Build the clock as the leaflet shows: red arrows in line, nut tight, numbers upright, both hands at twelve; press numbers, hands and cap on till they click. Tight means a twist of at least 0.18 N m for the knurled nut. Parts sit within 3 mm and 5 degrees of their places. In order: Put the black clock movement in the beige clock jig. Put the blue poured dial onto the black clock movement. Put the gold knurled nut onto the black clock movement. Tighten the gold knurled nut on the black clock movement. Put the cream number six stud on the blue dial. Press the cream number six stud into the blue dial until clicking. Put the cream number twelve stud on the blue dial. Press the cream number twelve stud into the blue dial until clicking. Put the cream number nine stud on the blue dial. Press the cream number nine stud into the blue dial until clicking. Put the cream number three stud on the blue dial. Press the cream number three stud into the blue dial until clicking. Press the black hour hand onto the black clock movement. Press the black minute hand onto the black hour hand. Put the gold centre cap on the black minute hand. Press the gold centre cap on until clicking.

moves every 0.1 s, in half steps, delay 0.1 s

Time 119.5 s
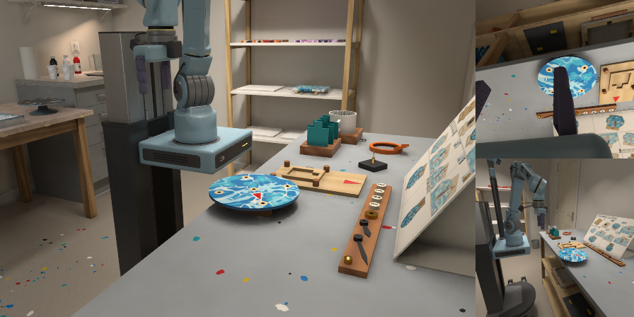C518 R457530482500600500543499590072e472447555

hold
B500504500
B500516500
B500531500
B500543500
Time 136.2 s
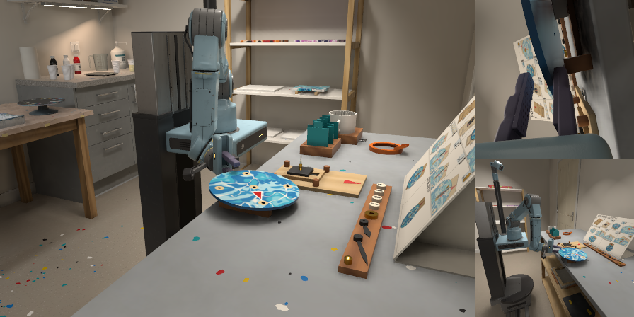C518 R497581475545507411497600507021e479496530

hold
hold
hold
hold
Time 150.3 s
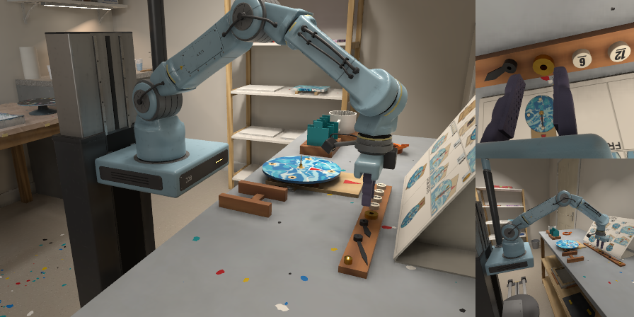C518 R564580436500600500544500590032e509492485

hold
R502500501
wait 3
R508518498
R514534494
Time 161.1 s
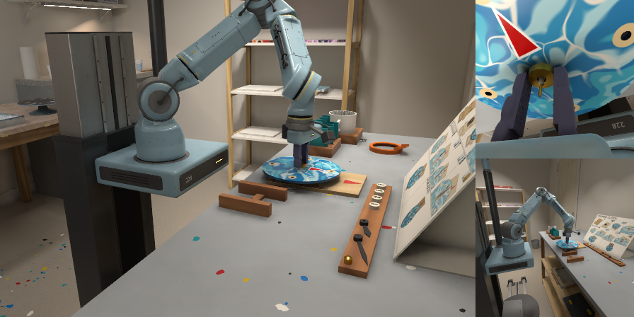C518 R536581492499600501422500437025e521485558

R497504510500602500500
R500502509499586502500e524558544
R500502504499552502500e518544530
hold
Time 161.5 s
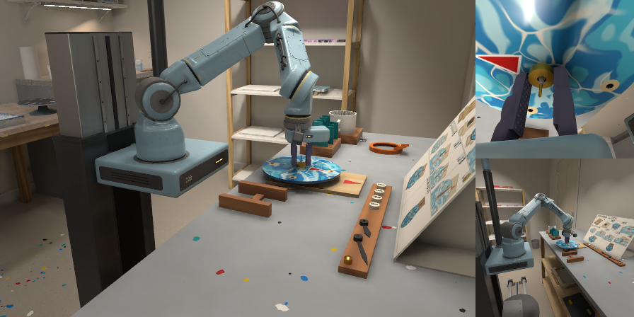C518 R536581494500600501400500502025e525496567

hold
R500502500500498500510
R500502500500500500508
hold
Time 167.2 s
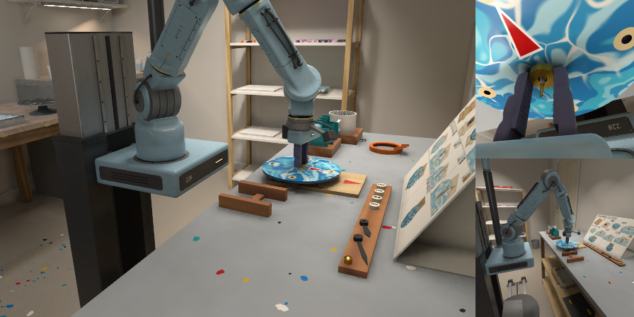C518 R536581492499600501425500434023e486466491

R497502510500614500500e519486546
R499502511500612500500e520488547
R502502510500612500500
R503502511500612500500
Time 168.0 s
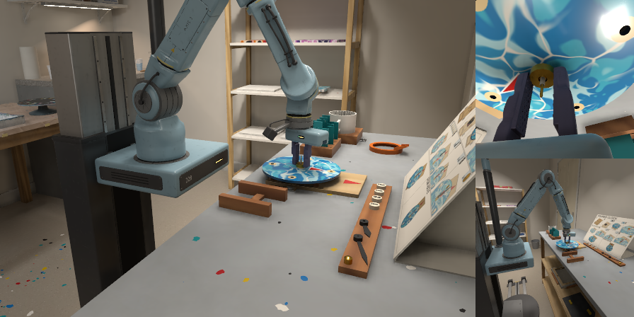C518 R537581496500600501446499584023e493462510

R510502503500612500500
R511502501500614500500
R512502499500612500500
R511502497500612500500
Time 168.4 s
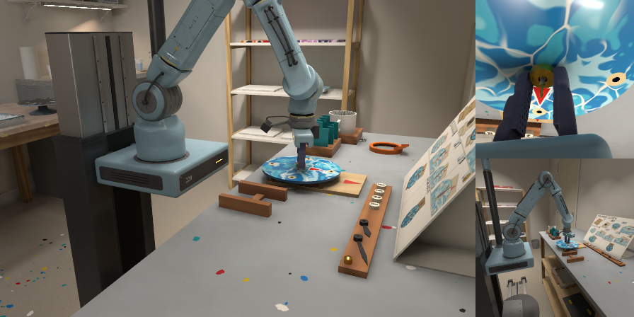C518 R539581496500600500527500596023e498463518

R510502494500612500500
R508502493500612500500
R505502491500612500500e528514542
R503502490500614500500
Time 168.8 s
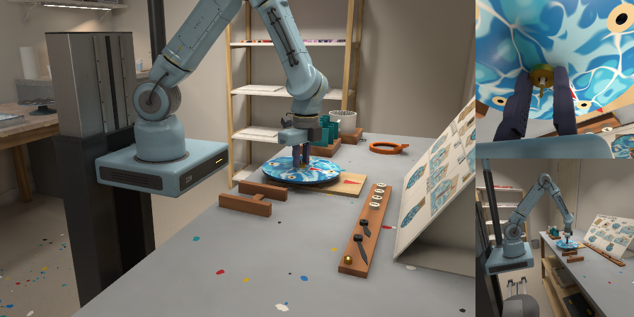C518 R541581495500600500591500542023e503465527

R501502489500610500500
R499502488500612500500
R498502490500614500500
R496502491500610500500
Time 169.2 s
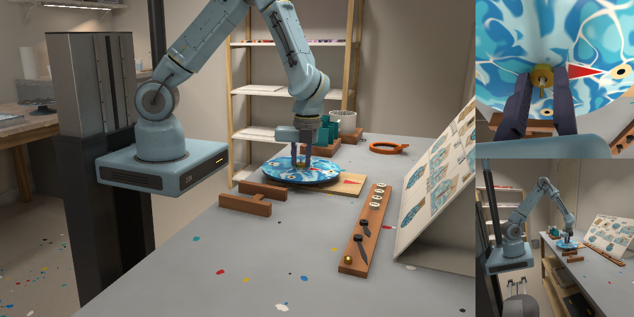C518 R541581493499600500591501459023e509469535

R493502492500612500500
R492502494500612500500
R490502497500612500500
R489502499500610500500
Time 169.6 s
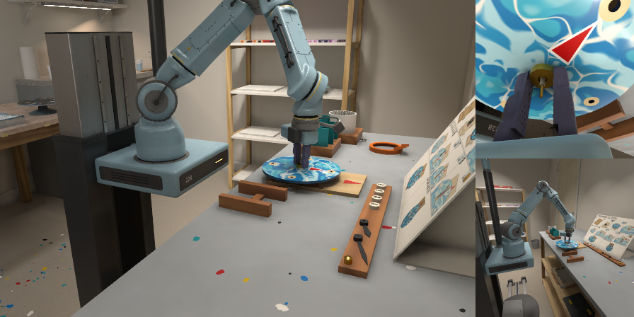C518 R539581491499600500529500404023e514474544

R488502501500612500500
R489502503500614500500
R490502506500614500500
R492502507500612500500
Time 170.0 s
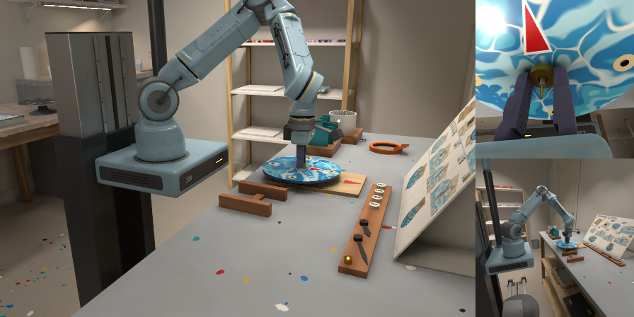C518 R537581491500600501446500416023e519482554

R494502508500610500500
R495502509500612500500
R497502510500602500500
R500502509500590500500
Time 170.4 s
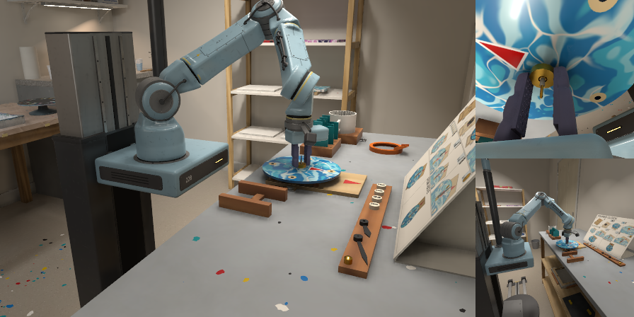C518 R536581493500600501402500482023e524492564

R500502504500554500500
hold
hold
R500502500500500500510
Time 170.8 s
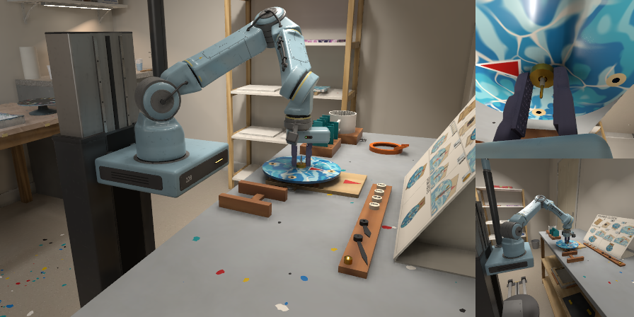C518 R536581494500600501400500505023e525496566

hold
hold
hold
hold
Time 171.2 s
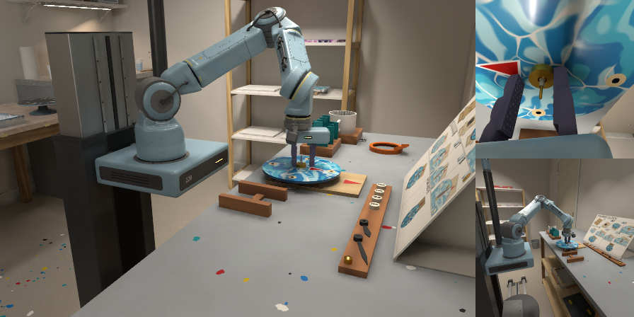C518 R536582494500600501400500506033e525496566

R497500501
R494498499500492500500
R494498494500462500500
R498500490500426500500
R503500486500404500500
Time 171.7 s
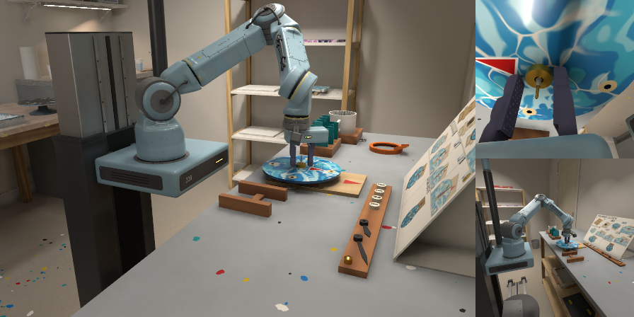C518 R535582493500600501403500477033e524491563

R507498488500392500500
R510498490500388500500
R512500490500388500500
R514500491500388500500
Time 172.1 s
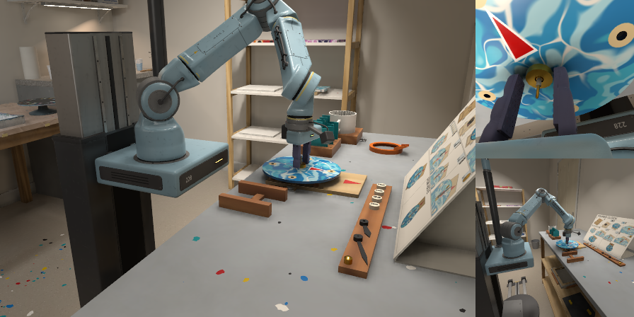C518 R537582491499600500452500412033e519481553

R514498494500388500500
R514500499502386501500
R514500503502390501500
R515500506500388500500
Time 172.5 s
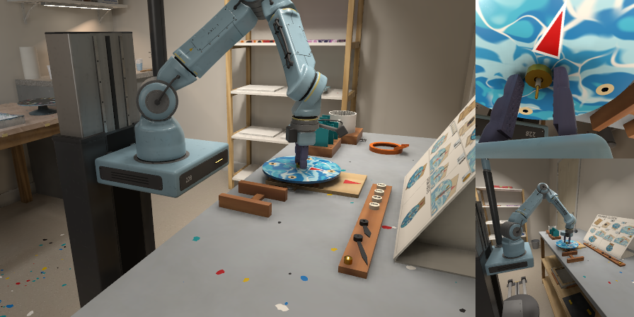C518 R540582490499600500535501406033e514474542

R511500508500388500500
R510500510500388500500
R507498513500388500500
R504498514500390500500
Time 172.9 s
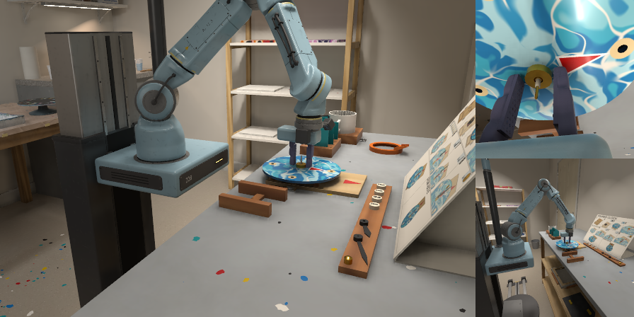C518 R542581492500600500594500465033e508469534

R501500514502388501500
R499502515502390501500
R496500516500388500500
R492500514500388500500
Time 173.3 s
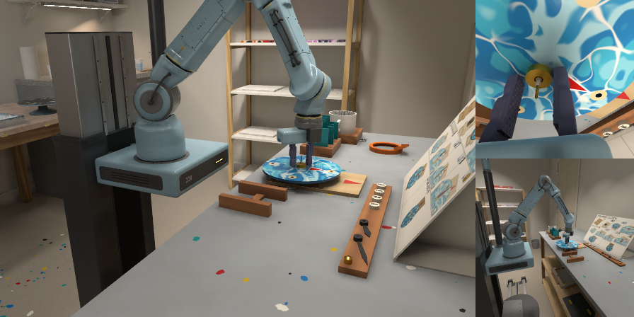C518 R542581496500600500588500548033e503465526

R490500510500388500500
R487500507500388500500
R486500506500390500500
R486500504500388500500
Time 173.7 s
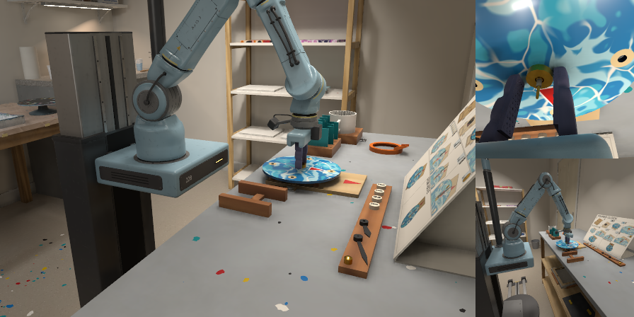C518 R539581497500600500521500598033e498463518

R484500500500388500500
R484500496500390500500
R486500492500390500500e479498464
R489500492500388500500e479500464
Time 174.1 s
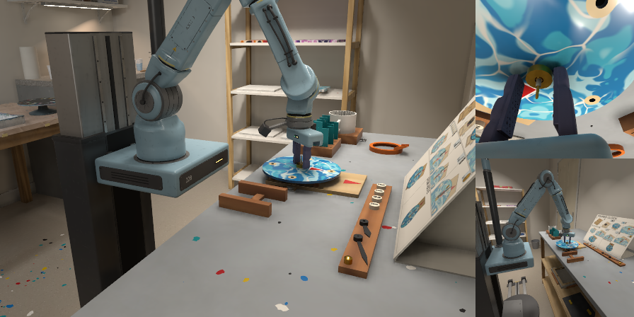C518 R536581497500600500440500580033e493462510

R490500488500388500500e479502459
R492500485502386501500e481506456
R497500485502388501500
R500502487500388500500
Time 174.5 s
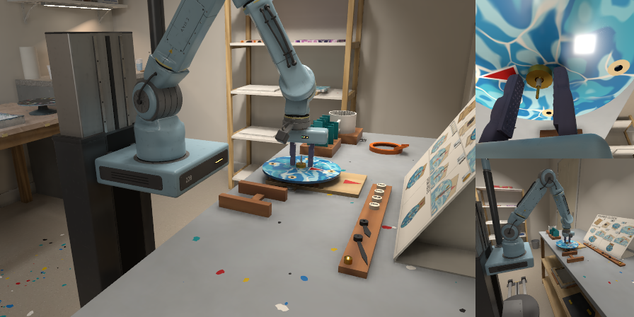C518 R535581494499600501400499507033e489463500

R501500485501388498500
R505500487500388500500
R508500486500390500500
R509500491500400500500
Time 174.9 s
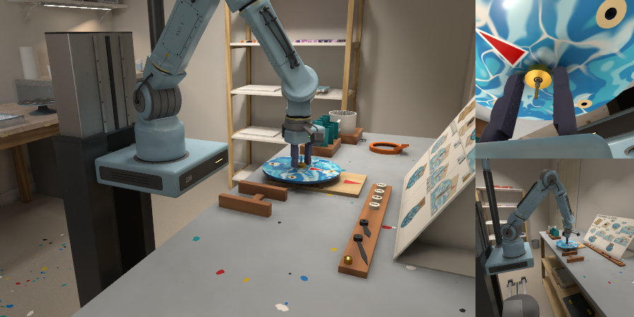C518 R536581491499600500429500430033e485466491

R508502493502412501500
R507502499502448501500
R505502503500482500467
R503500504
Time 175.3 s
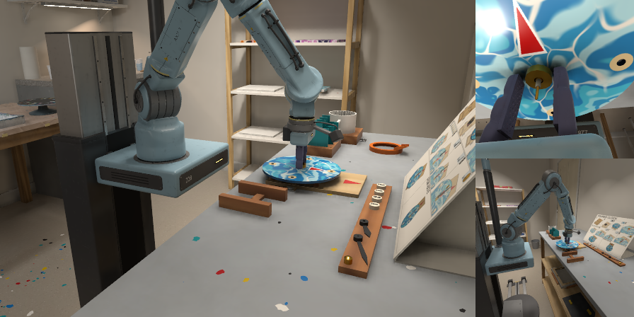C518 R537582490499600501465500406032e484468486

R501500503
hold
hold
hold
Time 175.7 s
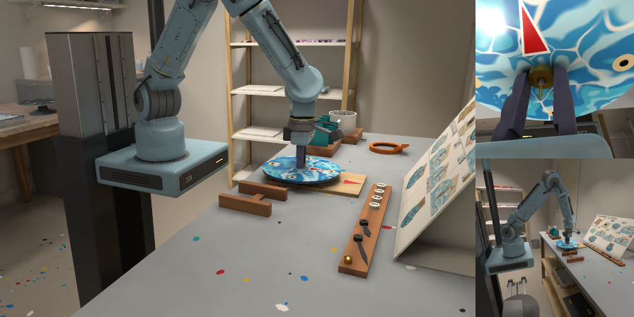C518 R537582491499600500465500406025e485468487

hold
hold
R496500503500538500500
R494502506500578500500
R494502508500598500500
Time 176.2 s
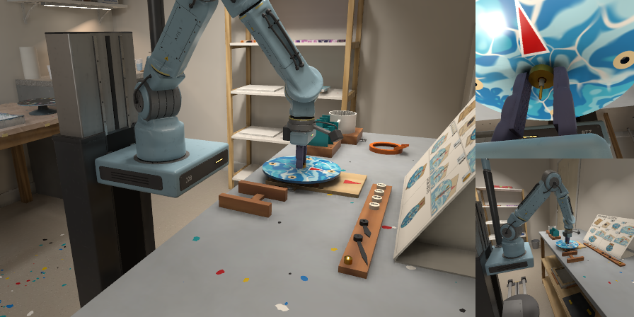C518 R537582491499600501447500415024e485467489

R493502510500608500500
R496502512500612500500
R499502511500612500500
R501502512500614500500
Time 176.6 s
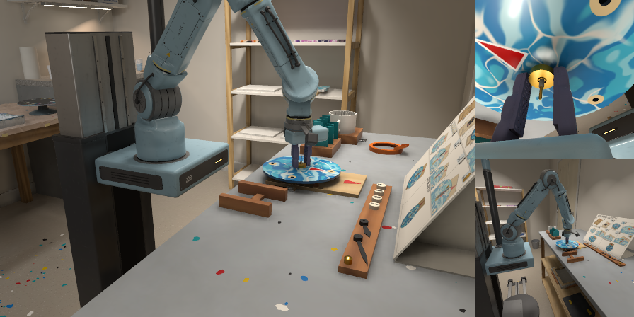C518 R535582493499600501402499481024e488464498

R503502511500612500500
R506502510500612500500
R509502509500614500500e524496549
R510502507500614500500
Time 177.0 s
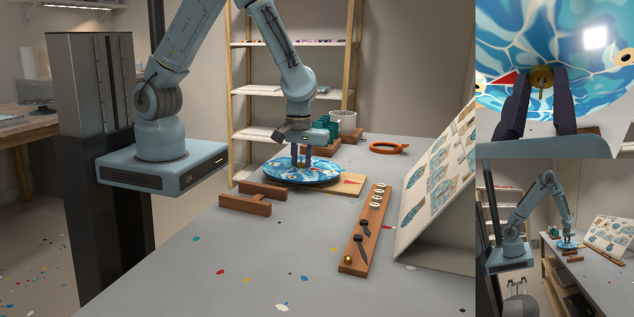C518 R536582496500600501422499562024e493462507

R511502506500610500500
R512502502500612500500
R512502499500612500500
R513502498500614500500
